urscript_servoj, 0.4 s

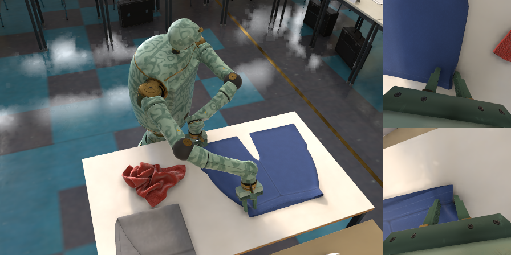R joints 89 37 -100 63 -129 75 -122, 652 -351 816, 26 -18 -95, -71 -70 -6, 33. L joints 92 -22 -111 88 109 -89 93, 287 -153 813, 4 4 -100, -72 -69 -5, 33. Torso joints 282. Base. Camera 738 -1258 2150, -28 65 -70, 90 43 4
servoj([1.5488, 0.6521, -1.7397, 1.0950, -2.2586, 1.3051, -2.1227]) # right
rq_move(178) # right
servoj([1.6136, -0.3780, -1.9348, 1.5429, 1.8941, -1.5533, 1.6199]) # left
rq_move(178) # left
set_torso([0.282])
set_base([0.000, 0.000, 0.0000])

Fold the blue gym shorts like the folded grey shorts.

servoj([1.5415, 0.6512, -1.7361, 1.0884, -2.2558, 1.2952, -2.1223]) # right
rq_move(203) # right
servoj([1.6106, -0.3826, -1.9391, 1.5346, 1.8950, -1.5548, 1.6172]) # left
rq_move(203) # left
set_base([0.000, 0.000, 0.0004])
